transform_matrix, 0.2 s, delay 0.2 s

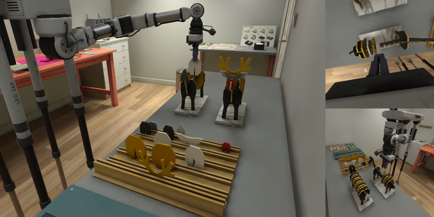R 659 458 260, 0 -1 -100, 3 -100 1, 4. Base. Camera 955 -640 493, -37 83 -41, 92 40 -2
matrix: 1.000 0.026 0.003 0.659 0.026 -1.000 -0.011 0.458 0.002 0.011 -1.000 0.260; gripper: 0.004
base: 0.000 0.000 0.000

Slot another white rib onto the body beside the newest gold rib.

matrix: 1.000 0.017 0.007 0.659 0.017 -1.000 0.001 0.458 0.007 -0.001 -1.000 0.252; gripper: 0.000
